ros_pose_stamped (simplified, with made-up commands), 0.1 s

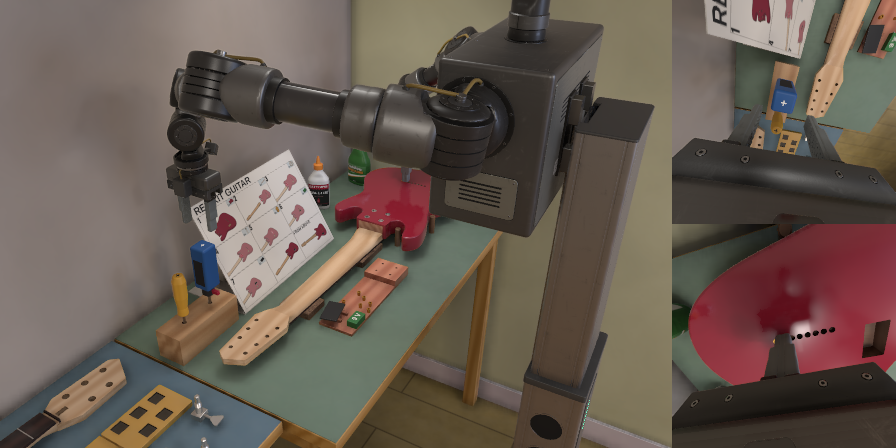R 513 -583 88, 0 0 -100, -100 1 0, 0. L 634 210 287, 0 0 -100, -100 2 0, 60. Base. Camera -229 1084 951, 45 -75 -49, -86 -51 -1
right_pose: {position: {x: 0.5130, y: -0.5827, z: 0.0885}, orientation: {x: -0.702, y: 0.712, z: -0.002, w: 0.001}}
right_gripper: {position: 0.0000}
left_pose: {position: {x: 0.6337, y: 0.2102, z: 0.2869}, orientation: {x: -0.700, y: 0.714, z: -0.003, w: 0.000}}
left_gripper: {position: 0.0597}
base: {forward: 0.0000, left: 0.0000, turn_left: 0.000}

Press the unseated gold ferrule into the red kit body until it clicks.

right_pose: {position: {x: 0.5121, y: -0.5824, z: 0.0733}, orientation: {x: -0.702, y: 0.712, z: -0.001, w: 0.001}}
right_gripper: {position: 0.0004}
left_pose: {position: {x: 0.6346, y: 0.2097, z: 0.2862}, orientation: {x: -0.700, y: 0.714, z: -0.002, w: 0.000}}
